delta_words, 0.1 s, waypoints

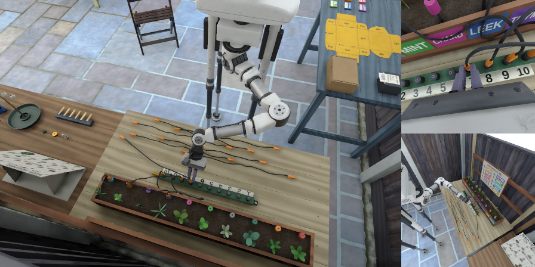R -70 1081 377, -20 77 -61, -95 0 30, 12. Base. Camera 1151, -2 86 51, 100 2 0

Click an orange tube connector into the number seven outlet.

R right 0 tipaway 0 open 14 B501500500
